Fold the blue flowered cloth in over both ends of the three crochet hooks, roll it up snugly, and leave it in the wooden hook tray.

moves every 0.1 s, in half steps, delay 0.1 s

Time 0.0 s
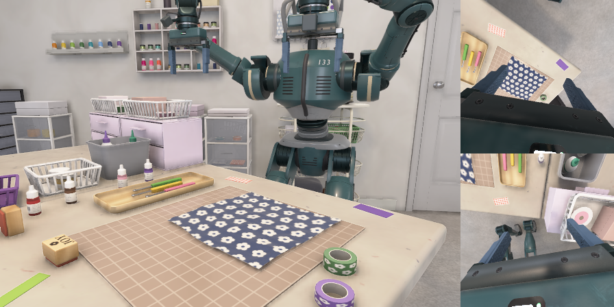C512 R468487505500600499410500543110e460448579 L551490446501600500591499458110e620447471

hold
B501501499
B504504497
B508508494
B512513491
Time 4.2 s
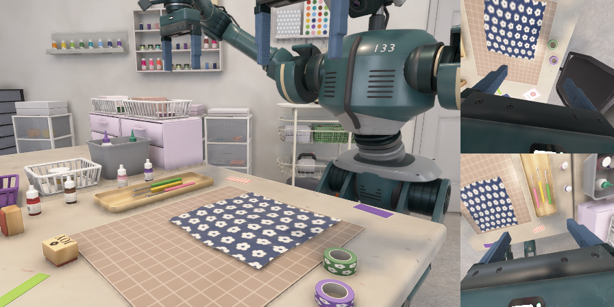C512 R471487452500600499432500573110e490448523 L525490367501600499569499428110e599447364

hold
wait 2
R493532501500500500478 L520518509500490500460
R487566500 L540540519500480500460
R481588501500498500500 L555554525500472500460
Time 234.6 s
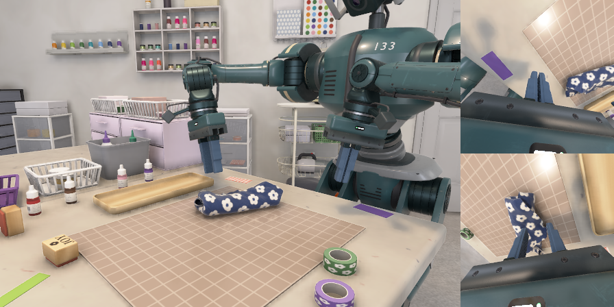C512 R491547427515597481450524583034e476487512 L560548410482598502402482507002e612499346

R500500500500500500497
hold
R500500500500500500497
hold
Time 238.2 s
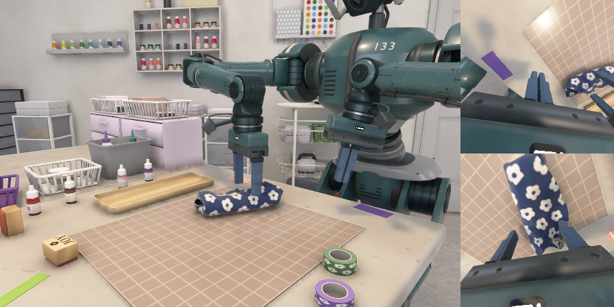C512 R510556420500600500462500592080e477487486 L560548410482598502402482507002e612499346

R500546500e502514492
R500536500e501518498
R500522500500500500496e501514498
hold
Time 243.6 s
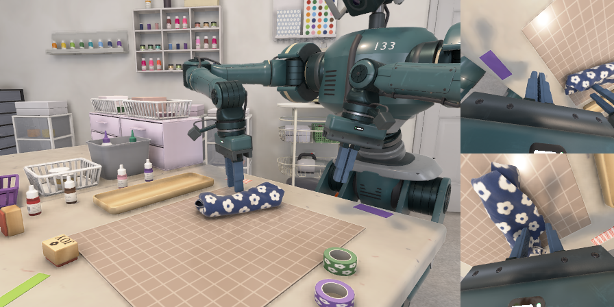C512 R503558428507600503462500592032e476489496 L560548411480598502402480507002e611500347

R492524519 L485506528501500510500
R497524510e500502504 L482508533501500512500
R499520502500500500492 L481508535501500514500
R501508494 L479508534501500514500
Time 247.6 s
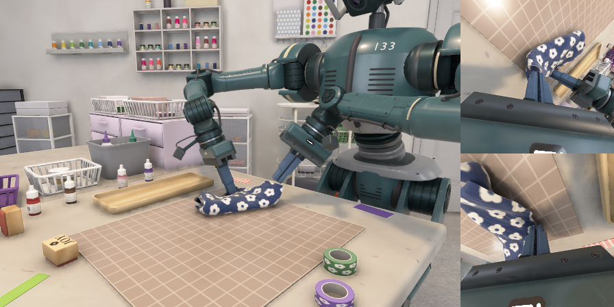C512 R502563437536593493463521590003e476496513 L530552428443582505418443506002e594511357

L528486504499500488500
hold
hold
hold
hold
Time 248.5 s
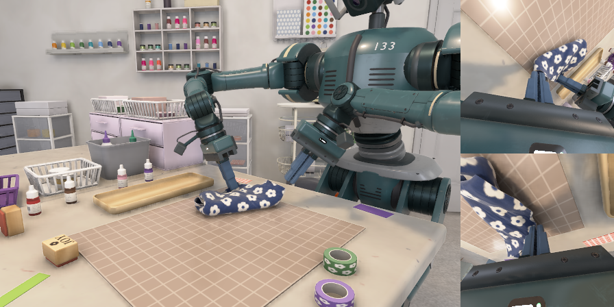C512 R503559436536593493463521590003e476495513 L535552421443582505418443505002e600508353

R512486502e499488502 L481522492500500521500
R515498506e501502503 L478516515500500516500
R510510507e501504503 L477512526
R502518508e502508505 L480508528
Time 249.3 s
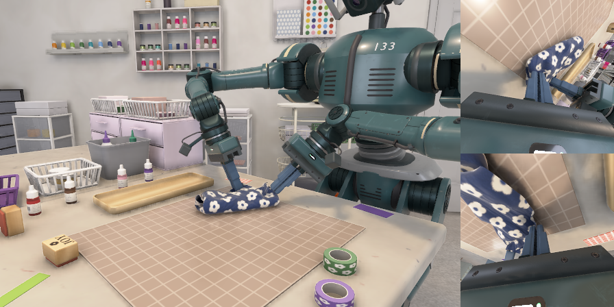C512 R505561438536593494463521590003e476494514 L527558426433574506426432505002e600517356

R497512505 L490504510
hold
R499500497
hold
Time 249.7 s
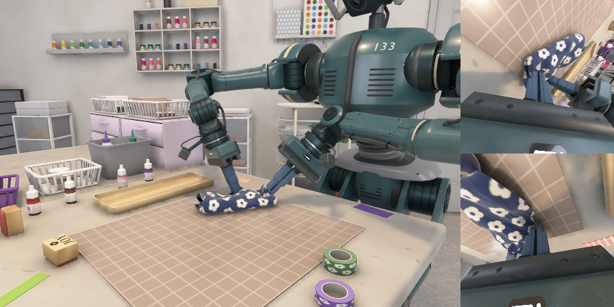C512 R505563438536593494463521590003e477495515 L525559428433574506426432505002e597518358

R500500500
hold
R499494497504500500500 L499498502500500500514
R497476489516498500500 L499492506
R494458481525498495500 L496488512500500500524
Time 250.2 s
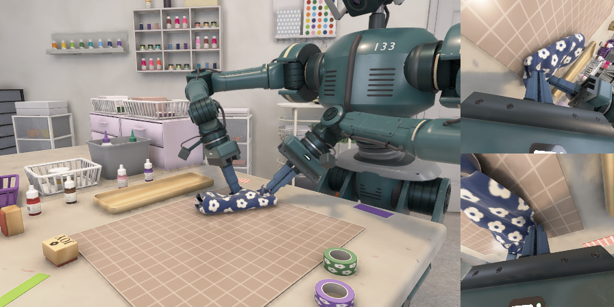C512 R505563438536593495463520591003e476495514 L525558428433574506426433505006e597518358

R493450476529498493500 L493490517
R495448472528498490500 L491496520499500497508e475494514
R495450468521498486500 L491502520499500488500
R497454464514500483500 L491506516498500478500
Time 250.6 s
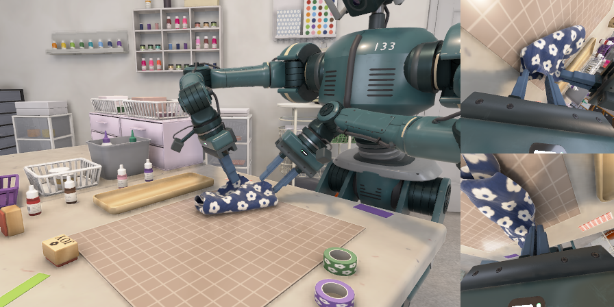C512 R503553433541590514462503592003e476491499 L524557431433574506426433505032e593518360

R497460467509500482500 L493508508497500471500
R499468472506500485500 L495508504497500467500
R500484484505500491500 L497510501498500465500
L497510501498500465496
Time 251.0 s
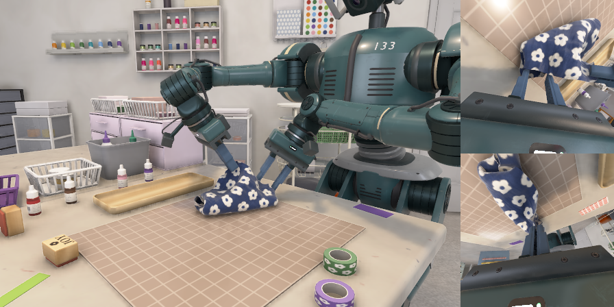C512 R503544426552583521462500592003e477490489 L522558434450586504414450506032e585514365

R500500500500500500500 L499510502497500467500
R499500502 L499506502498502474490
L500504500500502487490
L499504497499500497490
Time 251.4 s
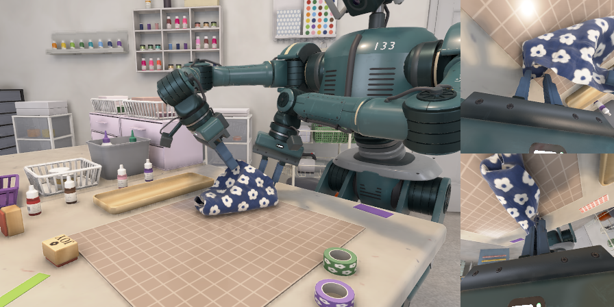C512 R503543425553582522462500592003e477491488 L522560434472596503404472507022e578511369

L498504499500498500491
L498502499500500500494
L498502499
L499502497
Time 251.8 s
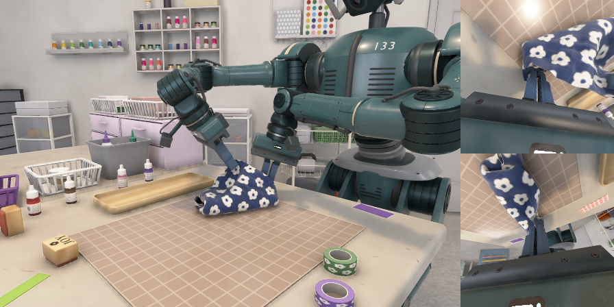C512 R503543425553582522462500592003e477491488 L522561433474596503404474507001e578512370

hold
hold
hold
L497496496501500512500
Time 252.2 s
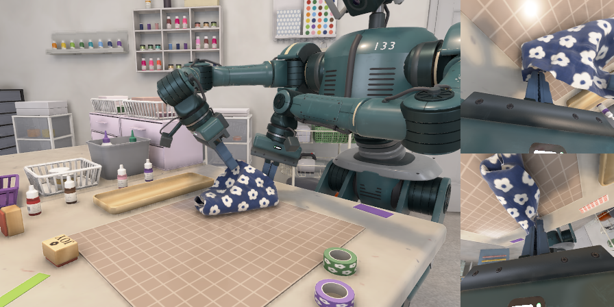C512 R503543425553582522462500592003e477491488 L521561433474596503404473507002e578512370

L493492492503500524500e520498479
L489492487502498530500
L483492484502498530500
L483496484503500531495
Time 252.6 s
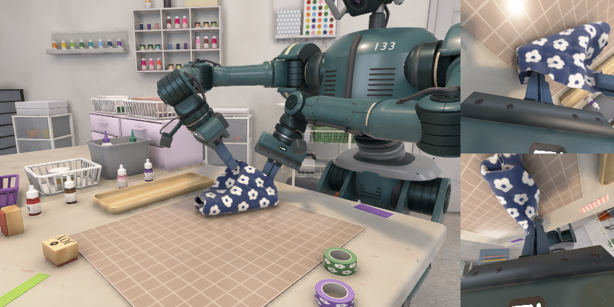C512 R503543425553582522462500592003e477491488 L520560431457590504410457506002e582512366

L484498483503500531500
L485500485501500528500
L486502488501500523500
L493502492
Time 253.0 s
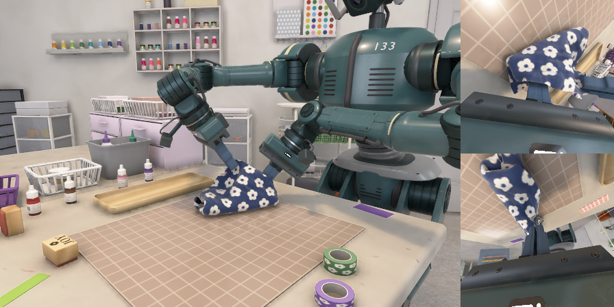C512 R503543425553582522462500592003e477491488 L516559428438578505422438505000e590516362

L497500496500500504500
L498500499
hold
hold
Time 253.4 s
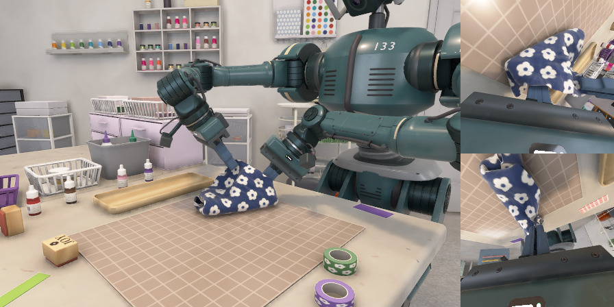C512 R503543425553582522462500592003e477491488 L515559427435576506424435505000e592517361

hold
R501512514493500501500
R501522528486500501500
R501528532484500500500
R500530530485502503500
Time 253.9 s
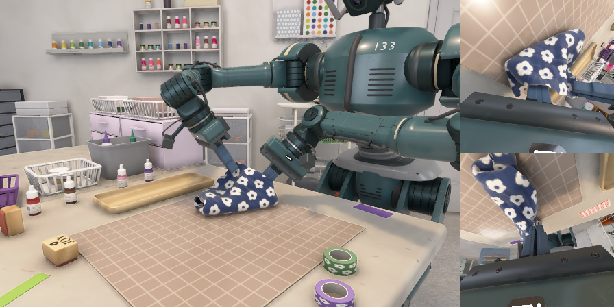C512 R503546429553584516462506592003e476492493 L515559427435576506424435505000e592518361

R502532526486502506500
R504534522486500506500e499504547
R504536518487502507500
R502532513488502509500 L500498500500500500510
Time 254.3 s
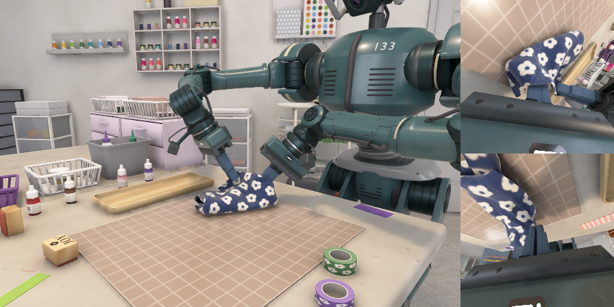C512 R503554435549587506462515591003e476494504 L515559427435576506424435505000e592518361

R500530509490502510500 L499494502500500504509
R498528508491502509500 L499490502501500512500
R499528506491502509500 L509490500501500514500
R500524504490502510500 L521486502501500512500
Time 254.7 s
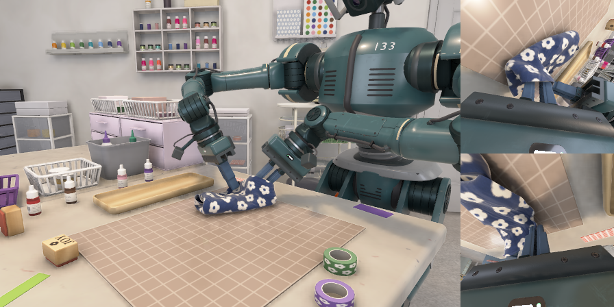C512 R503560437543590499462519591003e476495510 L515558427431572506428431505010e593518361

R501514503 L535484503500500504497e516496488
L546486502500500496500e512486486
L553484499500500484505
L556480496497500476500
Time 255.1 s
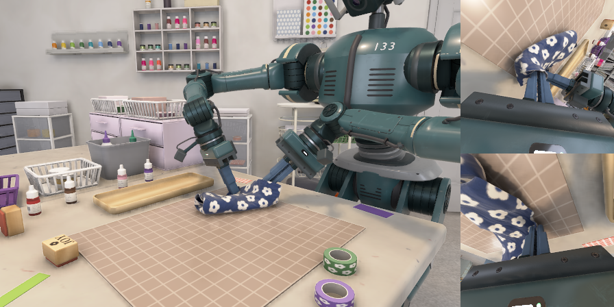C512 R503563437539592495462521590003e476496513 L524555428431572506428431505004e597518358

L553478494497500471500
L547482493498500474500
L528488495500500484500
L510496499
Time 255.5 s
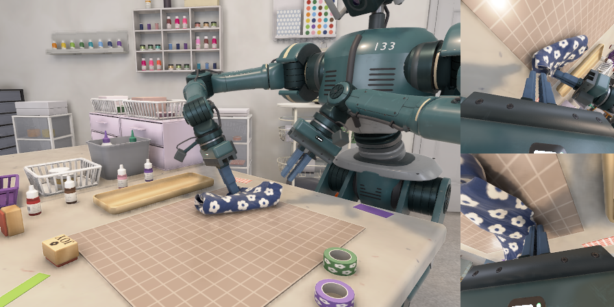C512 R503563437539592495462521590003e476496513 L535550426445583505417445506008e596512356

hold
hold
hold
L496510473500500504503
L493518451501500512503e558500472
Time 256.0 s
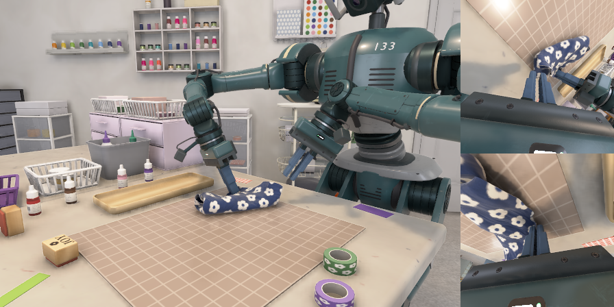C512 R503563437539592495462521590003e476496513 L535550426446584505416446505008e596511356

L489522453500500516497
L481522472501500519500
L477520497502500517500
L477516517500500513500
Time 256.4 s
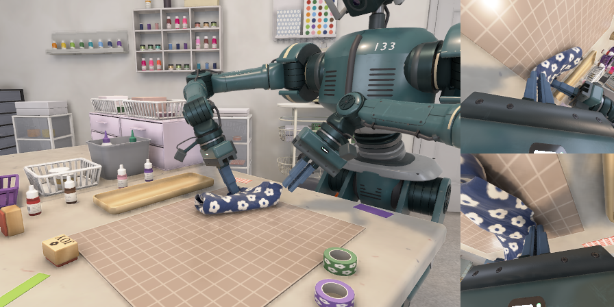C512 R503563437540592495462521590003e476496513 L533555418437578506422437505004e608514351

L478510529
L481506531501500503500
R496502500 L486504526e473508517
R490502501 L489504524e474504515
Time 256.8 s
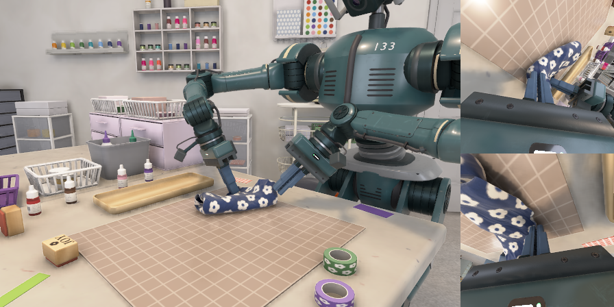C512 R503563437539592495462521590003e476496513 L528557423433574506427432505004e604519355

R489504503 L489504521
R491504504500502500510 L490506519500500500497
R494502506 L493502512
R496500507499500502512
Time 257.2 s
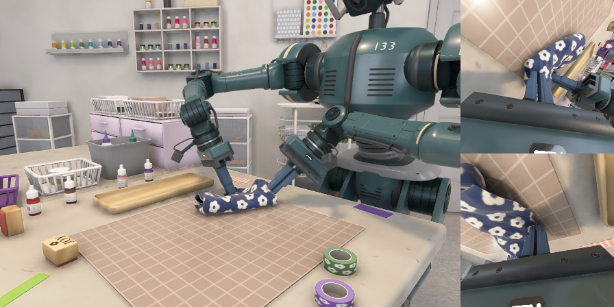C512 R501564438540592495463521590006e477496514 L525558428432573506427432505004e599521358

R495500509 L500500500500500500506
R495500513
R494496515
R493488512
